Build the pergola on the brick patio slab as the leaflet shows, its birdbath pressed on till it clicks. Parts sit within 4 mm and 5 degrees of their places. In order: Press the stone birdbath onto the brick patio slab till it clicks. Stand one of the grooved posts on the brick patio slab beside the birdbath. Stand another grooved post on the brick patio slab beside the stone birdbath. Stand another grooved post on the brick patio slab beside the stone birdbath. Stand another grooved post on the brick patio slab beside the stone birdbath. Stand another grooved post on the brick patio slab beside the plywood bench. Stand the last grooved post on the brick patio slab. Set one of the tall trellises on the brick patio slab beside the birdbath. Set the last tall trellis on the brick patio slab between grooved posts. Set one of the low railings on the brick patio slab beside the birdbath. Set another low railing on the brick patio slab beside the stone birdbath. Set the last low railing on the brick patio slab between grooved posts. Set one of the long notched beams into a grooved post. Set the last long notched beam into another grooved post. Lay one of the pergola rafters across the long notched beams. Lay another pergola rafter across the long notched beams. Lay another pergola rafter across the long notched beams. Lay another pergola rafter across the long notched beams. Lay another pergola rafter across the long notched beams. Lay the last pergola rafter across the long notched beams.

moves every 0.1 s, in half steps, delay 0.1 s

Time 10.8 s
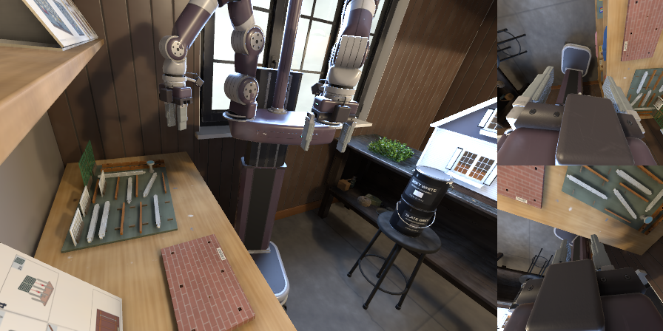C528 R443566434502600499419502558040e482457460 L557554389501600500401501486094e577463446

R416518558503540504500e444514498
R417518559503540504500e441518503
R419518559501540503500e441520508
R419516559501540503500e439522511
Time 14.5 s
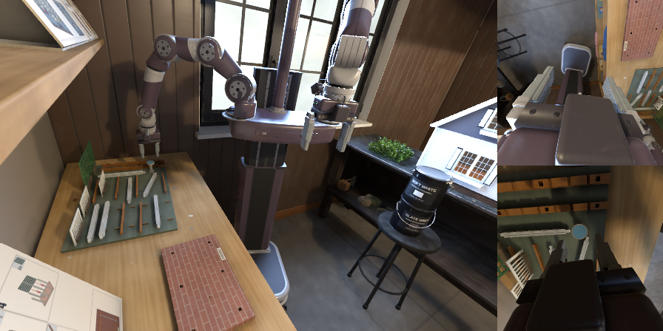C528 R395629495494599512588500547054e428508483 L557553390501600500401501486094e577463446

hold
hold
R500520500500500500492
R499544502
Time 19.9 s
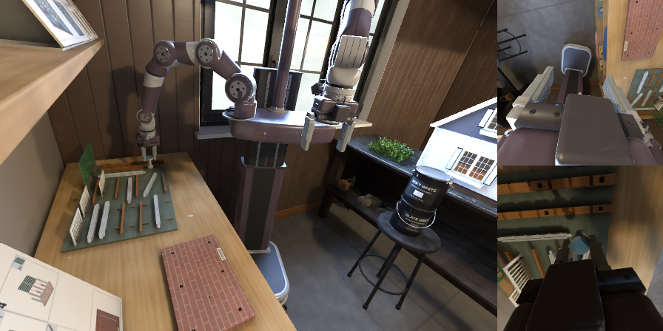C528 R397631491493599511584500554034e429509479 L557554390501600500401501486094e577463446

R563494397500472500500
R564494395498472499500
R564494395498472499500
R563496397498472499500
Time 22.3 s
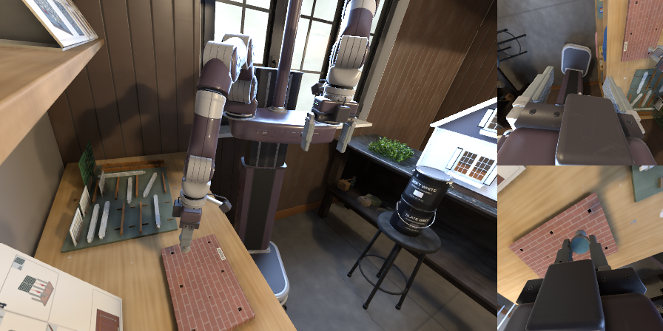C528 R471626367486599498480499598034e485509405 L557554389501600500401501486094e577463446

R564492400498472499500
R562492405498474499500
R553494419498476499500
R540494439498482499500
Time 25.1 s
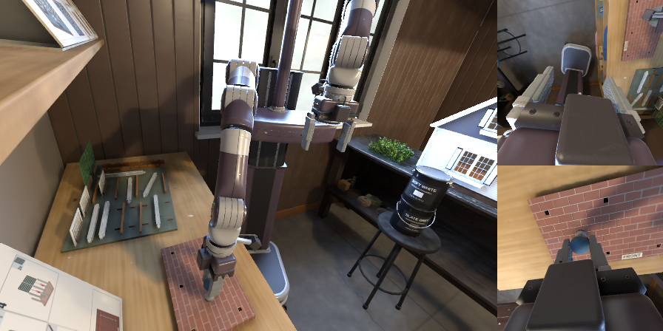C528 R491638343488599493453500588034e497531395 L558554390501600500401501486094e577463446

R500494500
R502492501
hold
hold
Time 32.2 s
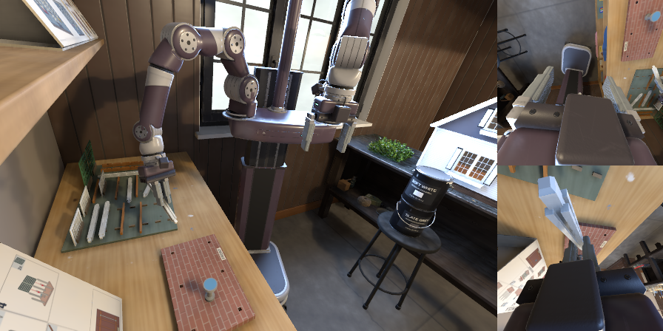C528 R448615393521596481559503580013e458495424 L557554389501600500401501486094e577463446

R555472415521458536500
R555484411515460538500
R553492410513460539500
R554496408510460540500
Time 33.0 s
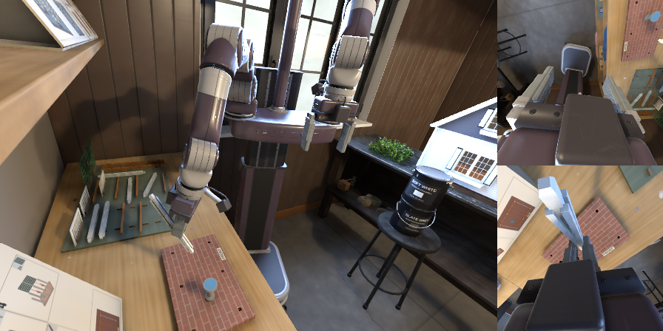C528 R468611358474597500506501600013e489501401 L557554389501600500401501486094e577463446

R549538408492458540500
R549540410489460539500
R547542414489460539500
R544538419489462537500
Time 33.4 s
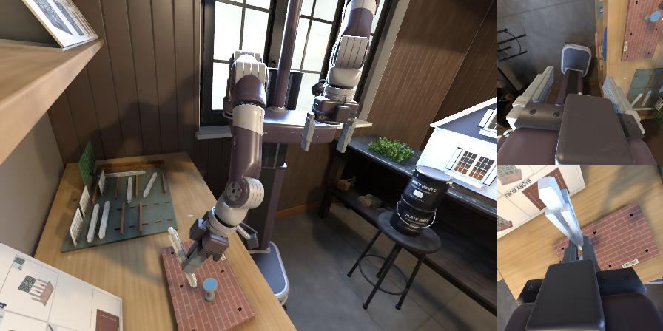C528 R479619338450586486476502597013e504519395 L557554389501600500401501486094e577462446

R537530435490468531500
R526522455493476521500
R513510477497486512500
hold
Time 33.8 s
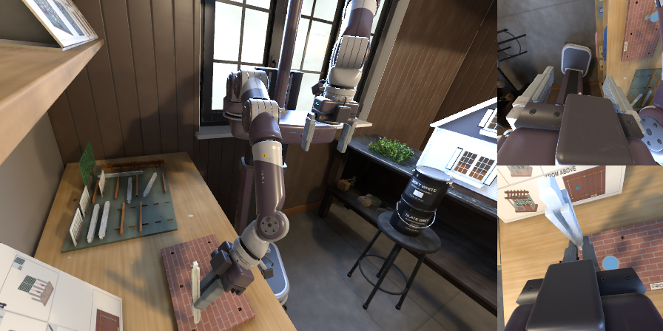C528 R487626323438572468454500589013e513541395 L558554389501600500401501486094e577462446

hold
R497500505
R498502504
R496510503501502498500
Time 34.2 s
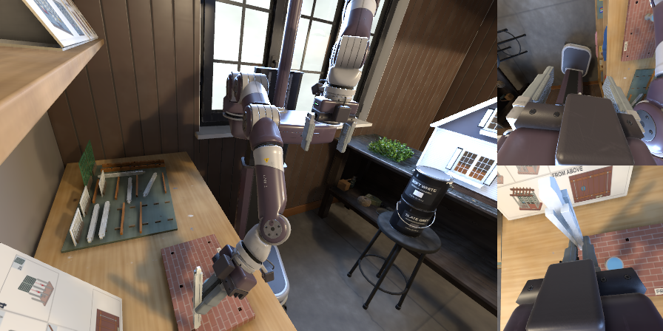C528 R487627323438571467452499588013e513541395 L557554389501600500401501486094e577462446

R494518504503502499500
R491518505
R491510500
R495504502
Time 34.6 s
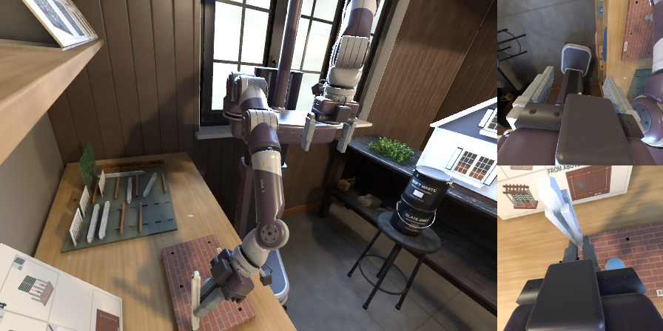C528 R486630323438572469453498589013e512545395 L557554389501600500401501486094e577462446

R496504503
R500510504
R500518504
R500518504
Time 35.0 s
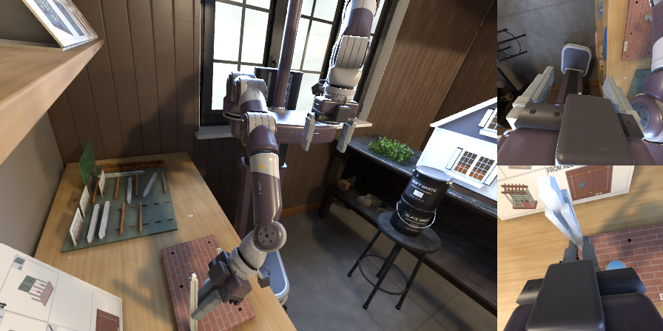C528 R485632323438571468453499588013e511548395 L558554389501600500401501486094e577462446

R500506504
hold
hold
R500500504501500498512
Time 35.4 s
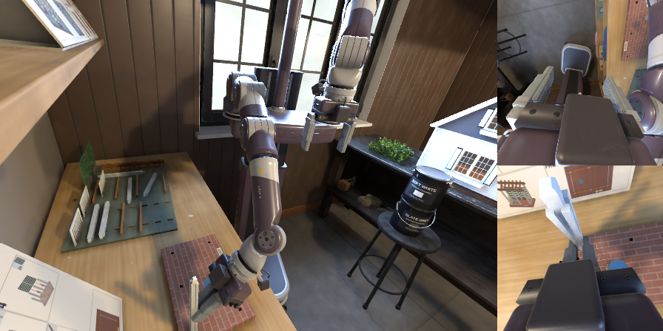C528 R485633323438571468453499588013e512550395 L557554389501600500401501486094e577462446

hold
hold
hold
R504494506
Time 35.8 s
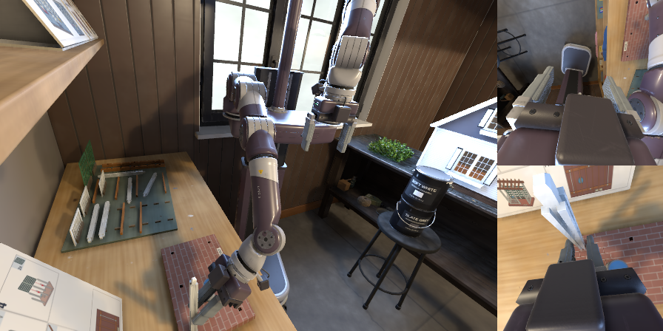C528 R485634323438572468453499588025e511549395 L557554389501600500401501486094e577462446

R516478512
R530462521
R527454537505496498500
R511460556512492493500
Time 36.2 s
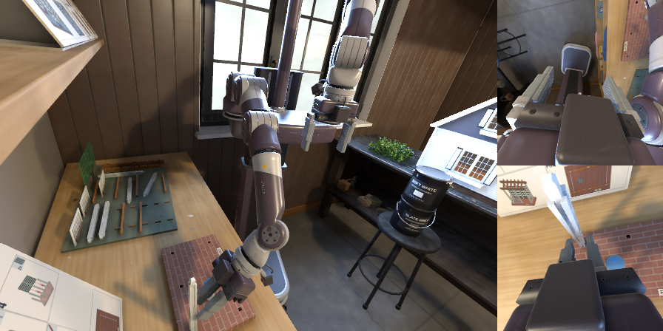C528 R489629326438572468453499588025e514539395 L557554389501600500401501486094e577462446

R481476575519486487500
R454494589525484483500
R439504597529482480500
R437504597529480480503
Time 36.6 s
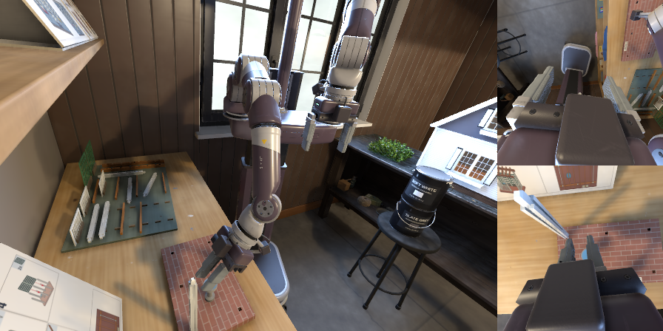C528 R484625341449582473443492582025e506520398 L558554389501600500401501486094e577463446

R439504597531480481500
R441504598531480481500
R440502600531480481500
R440502600531480481500
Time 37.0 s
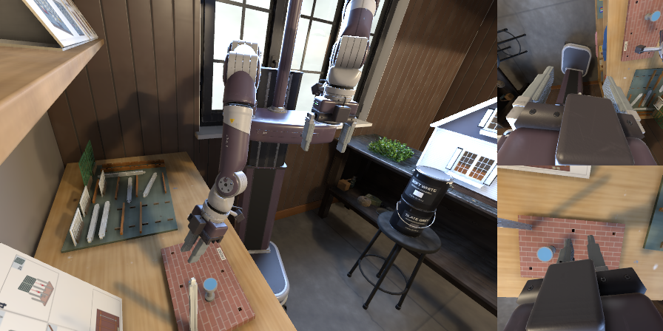C528 R473626358463591482432486572028e496511401 L557554389501600500401501486094e577463446

R440502600531482481500
R439502602529482480500
R439502602529480480500
R440502605531480481500
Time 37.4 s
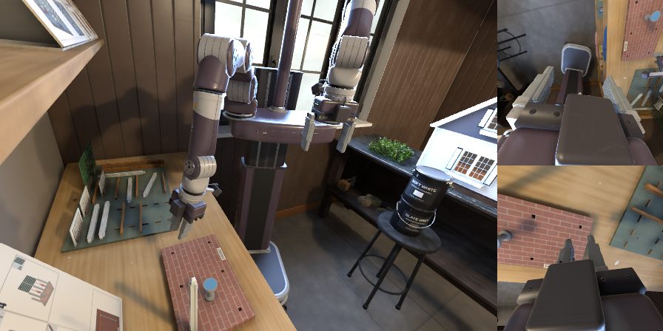C528 R459627380479598499419483556028e476503403 L557554389501600500401501486094e577463446

R440502605531480481500
R441500603531480481503
R441500603530480483500
R440500605531480486500
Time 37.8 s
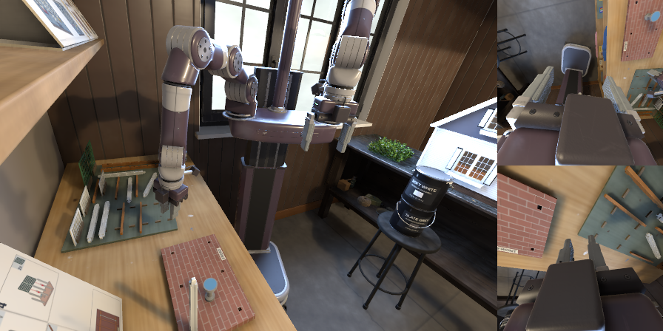C528 R448627398490598515411485542031e463502406 L557554389501600500401501486094e577463446

R438500605534480489500
R434502604535478492500
R433504601535478496500
R434506599535478501500
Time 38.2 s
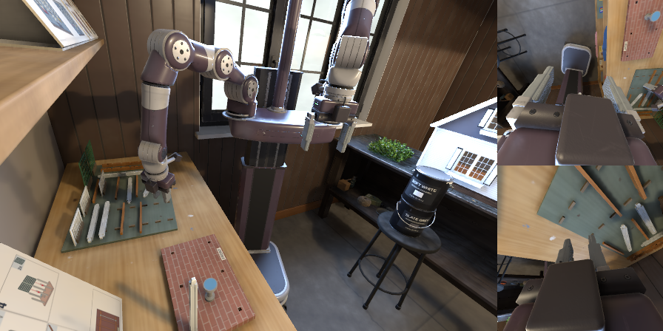C528 R435628419496594535404486525031e449506413 L557554389501600500401501486094e577463446

R434506599534478503500
R435504598534478503500
R435504598534478503500
R437504592534480503500
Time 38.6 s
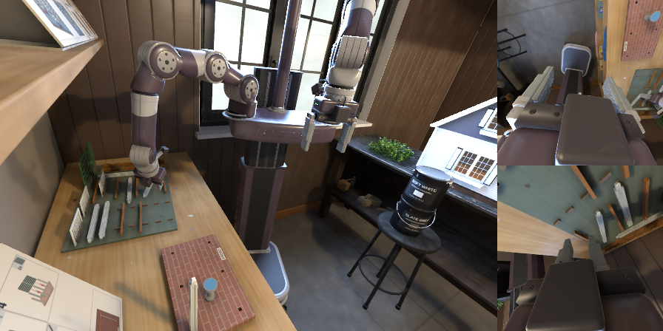C528 R420629441489582557401484504031e438516420 L557554389501600500401501486094e577463446

R447502577530482503500
R460500557521486503500
R478500532512490503500
hold
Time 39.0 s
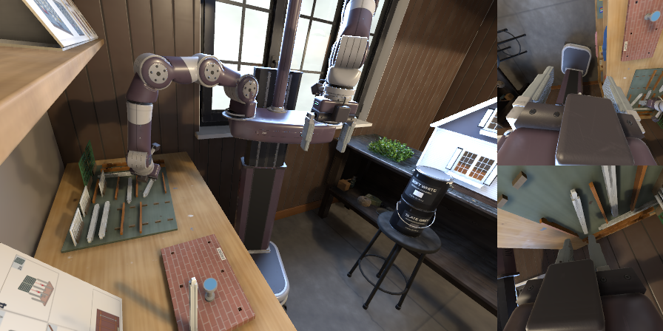C528 R410631455482571568402484490031e434522425 L557554389501600500401501486094e577463446

hold
hold
R495514520500500500491
R490532540
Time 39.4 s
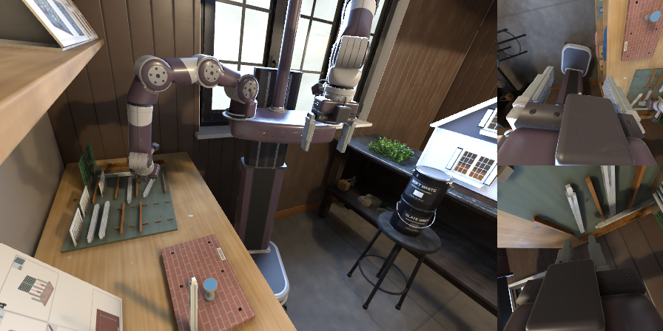C528 R410631456480570569402483489031e434522425 L557554389501600500401501486094e577463446

R485546555499500502500
R484550559
R487546551501498503500
R491536542
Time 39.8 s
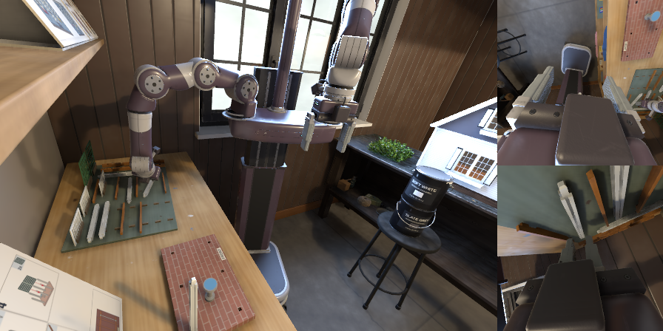C528 R406641467480570569402483489022e428533433 L557554389501600500401501486094e577463446

R493530534
R493526530
R495516520
R498504508
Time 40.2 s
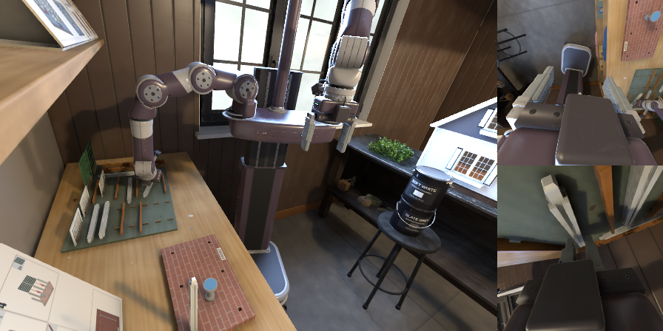C528 R405647473480569569402483488022e426538438 L557554389501600500401501486094e577463446

hold
R501498503500500500478
hold
hold
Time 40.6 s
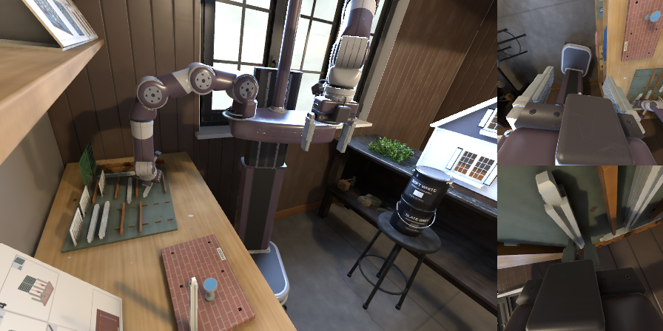C528 R405647473480569569402483488013e426538438 L557554389501600500401501486094e577463446

hold
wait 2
R505484503
R507468503e493468497
R508460502
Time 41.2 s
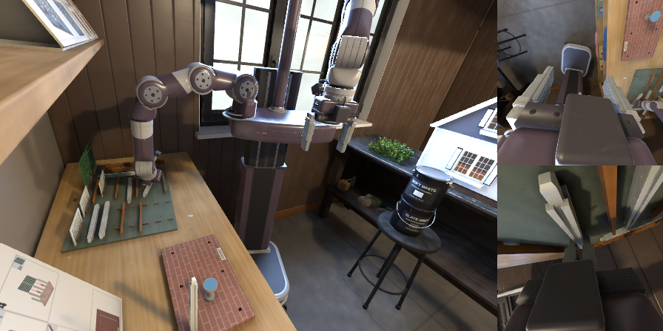C528 R405645474479570569402483488013e426535437 L557554389501600500401501486094e577463446

R510464502
R505476503
hold
hold
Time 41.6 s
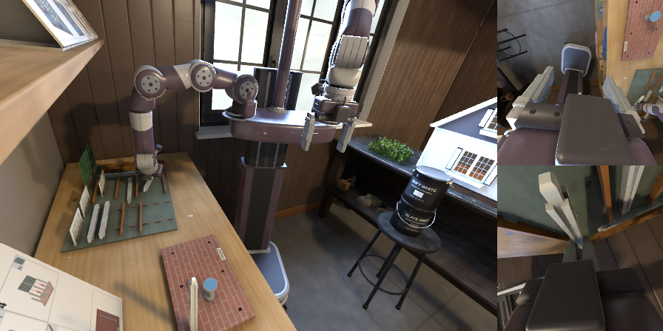C528 R406639474480570569402483488013e426530437 L557554389501600500401501486094e577463446

hold
hold
hold
R503496504
hold
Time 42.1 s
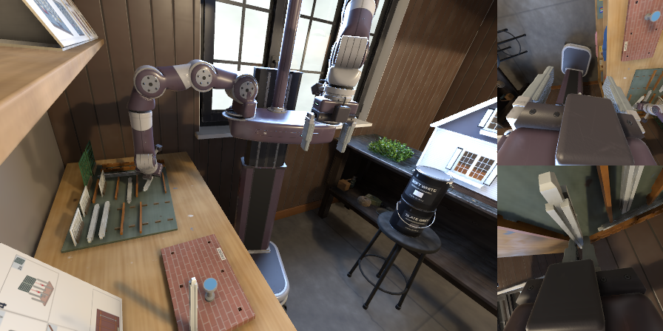C528 R406639474480569569402483488013e426530437 L557554389501600500401501486094e577463446

hold
hold
B499504500
B498516500
B495531500
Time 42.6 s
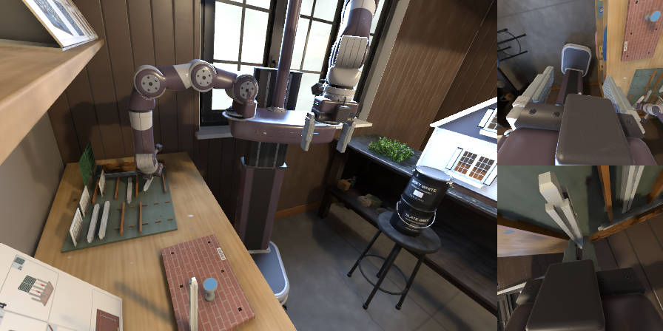C528 R407640474480569569402483488013e428530438 L558554389501600500401501486094e580463447

R512494503499500502500 B493545500
B492552500
B492552500
B493545500
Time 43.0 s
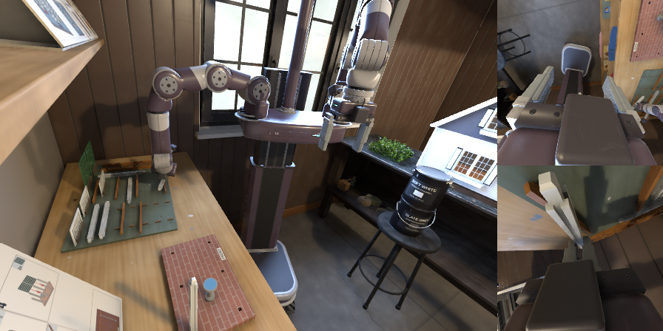C528 R426639480479569569402483488013e448530443 L578554395500600500401500486094e599463453

B495532500
B498515500
hold
hold
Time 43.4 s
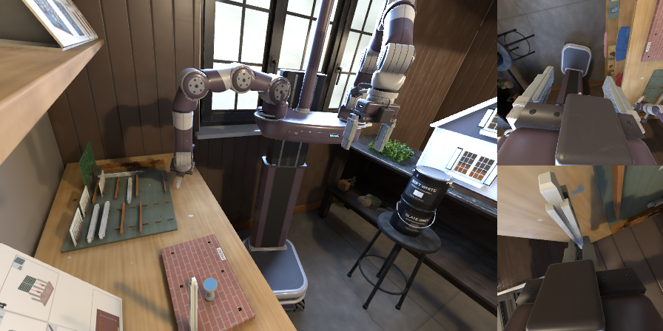C528 R437639483479569569402482488013e456530446 L589554399500600500401500486094e607463455

R497500501
hold
hold
hold
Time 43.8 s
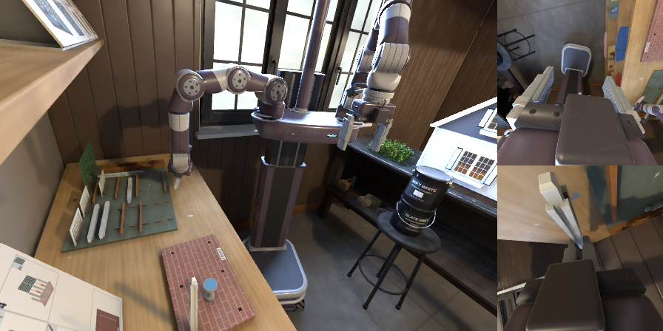C528 R436640483480569569402483488013e455530446 L587554398501600500401501486094e607463455

hold
hold
hold
hold
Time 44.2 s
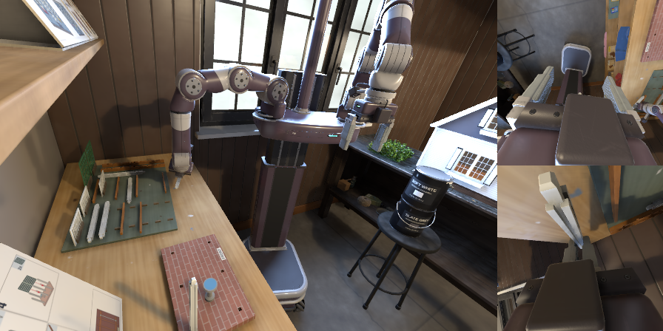C528 R436639483480569569402483488013e455530446 L587554398501600500401501486094e607463455

R516490481493504501500
R532484455485510500500
R544478430476514500500
R553474414471518500500
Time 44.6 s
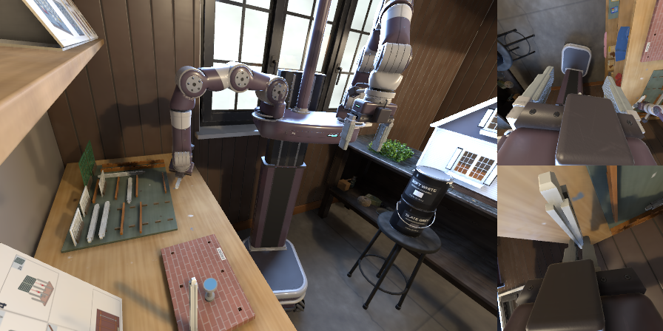C528 R439638478481573566402482492013e457527443 L587554398501600500401501486094e607463455

R557472405468520498500
R559470402468520498500
R559470402466520497500
R559470402466522497500
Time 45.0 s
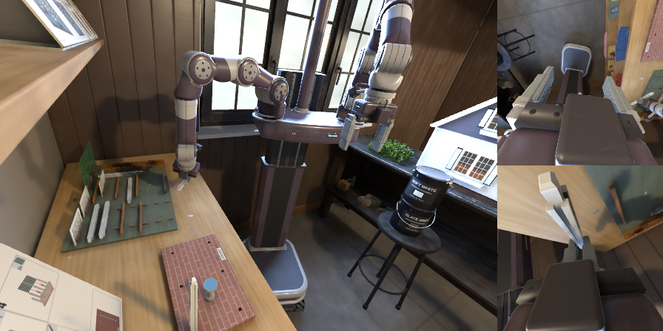C528 R450633460488585552402481509013e464514435 L587554398501600500401501486094e607463455

R560472400467522500500
R558476399466520502500
R558482399467520504500
R559486397468520507500
